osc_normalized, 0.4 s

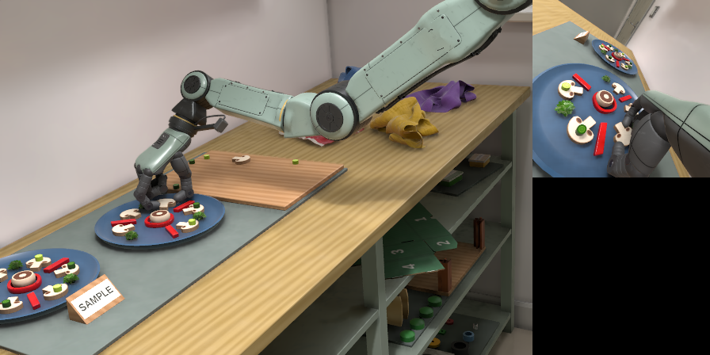R 784 107 16, 1 2 -100, 43 90 2, 18, tips 22 29 129, 23 81 130, 8 52 82, -14 49 72. Base. Camera -275 1278 627, 53 -78 -34, -84 -53 -10

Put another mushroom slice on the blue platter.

[0.004, -0.003, -0.007, 0.000, 0.000, 0.000, 0.66, 0.001, -0.010, 0.003, -0.001, 0.026, 0.006, 0.000, 0.000, 0.000, 0.000, 0.000, 0.000, 0.000, 0.000, 0.000]
